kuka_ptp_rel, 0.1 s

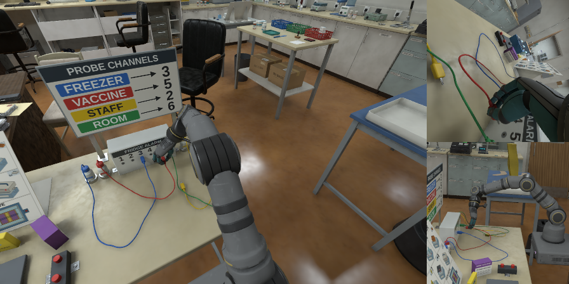R joints 1 39 -11 74 50 73 -133, 568 40 69, 28 5 -96, -16 99 1, 7, tips 13 28 104, 19 48 105, 5 48 105. Torso joints 502. Base. Camera 15 119 622, 67 -35 -66, -47 -88 0

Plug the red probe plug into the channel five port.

GRIP(0.0)
SET_thumb({thumb_x -1.0, thumb_y -3.3, thumb_z 1.4})
SET_index({index_x 1.0, index_y 1.5, index_z 0.6})
SET_middle({middle_x 0.4, middle_y 1.8, middle_z 0.9})
